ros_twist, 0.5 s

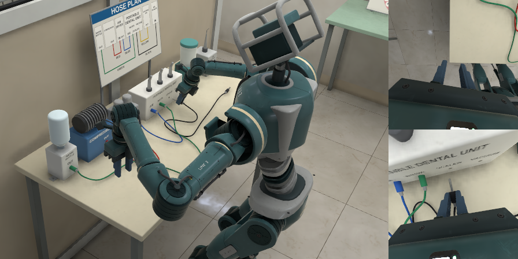R 549 -281 853, 35 1 -94, 0 -100 0, 14. L 318 401 1025, 4 -2 -100, -19 -98 1, 31. Base. Camera -397 1269 1977, 40 -72 -57, -84 -53 8

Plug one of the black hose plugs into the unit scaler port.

right_twist: {linear: {x: 0.023, y: -0.012, z: -0.006}, angular: {x: -0.02, y: -0.02, z: 0.00}}
right_gripper: {position: 0.000}
left_twist: {linear: {x: 0.000, y: 0.000, z: 0.000}, angular: {x: 0.00, y: 0.00, z: 0.00}}
left_gripper: {position: 0.031}
cmd_vel: {linear: {x: 0.000, y: 0.000}, angular: {z: 0.000}}
